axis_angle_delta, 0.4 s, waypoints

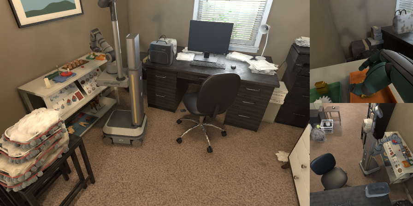R 406 -472 894, 56 -55 -62, -70 -72 0, 23, tips 12 15 105, 12 65 106, 6 37 61. Base. Camera -591 1683 1644, 11 -82 -56, -99 -13 0

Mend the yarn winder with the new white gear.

position: 7.9 0.2 -1.8; rotation: -0.15 -0.14 -0.98 5.7; gripper: 2.4; thumb: 0.0 0.0 0.0; index: 0.0 0.0 0.0; middle: 0.0 0.0 0.0
base: 0.0 0.0 0.0
